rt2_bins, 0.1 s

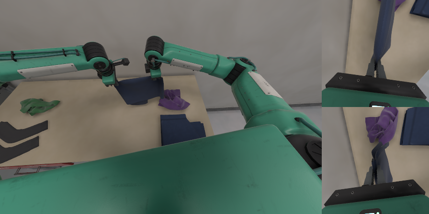R 599 -71 1119, 33 0 -95, -95 0 -33, 10. L 594 142 1121, 33 0 -94, -94 1 -33, 7. Base. Head -11 57. Camera 126 -14 1548, 52 -11 -84, -20 -98 0

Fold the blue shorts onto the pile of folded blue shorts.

0 128 128 128 128 128 128 241 128 128 128 128 127 128 244 116 108 124 128 128
